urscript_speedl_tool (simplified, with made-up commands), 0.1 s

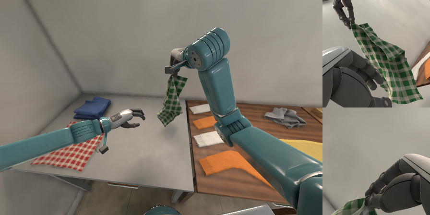R 54 205 438, -9 91 42, -19 -42 89, 0, tips 15 43 125, 22 52 126, 4 46 125. L -103 402 334, 53 75 40, -59 66 -45, 26, tips 15 -27 125, 21 -67 125, 4 -67 125. Base. Head -9 43. Camera 1411, 0 68 73, 100 0 0

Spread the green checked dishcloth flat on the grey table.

right: speedl(in_tool([0.000, 0.000, 0.000, 0.00, 0.00, 0.00]), a=5)
right: rq_move(255)
right: set_thumb([0.000, 0.000, 0.000])
right: set_index([0.000, 0.000, 0.000])
right: set_middle([0.000, 0.000, 0.000])
left: speedl(in_tool([0.050, 0.009, 0.029, 0.00, 0.07, 0.11]), a=5)
left: rq_move(187)
left: set_thumb([0.000, 0.000, 0.000])
left: set_index([0.000, 0.000, 0.000])
left: set_middle([0.000, 0.000, 0.000])
set_base([0.000, 0.000, 0.00])
set_head([0.00, 0.00])
